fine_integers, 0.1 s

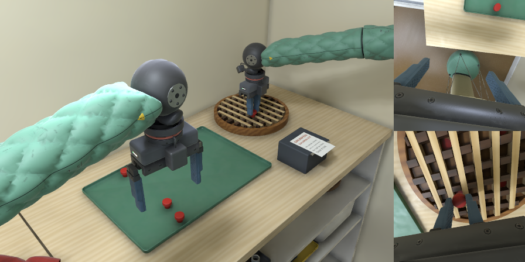R 915 -423 67, 0 0 -100, 13 -99 0, 25. L 507 181 297, 0 0 -100, 0 -100 0, 110. Camera 32 442 769, 69 -48 -54, -59 -81 -4
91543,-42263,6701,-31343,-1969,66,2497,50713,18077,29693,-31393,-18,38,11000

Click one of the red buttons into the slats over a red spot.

91506,-42205,6692,-31354,-1962,41,0,50682,18103,29702,-31402,-18,20,11000
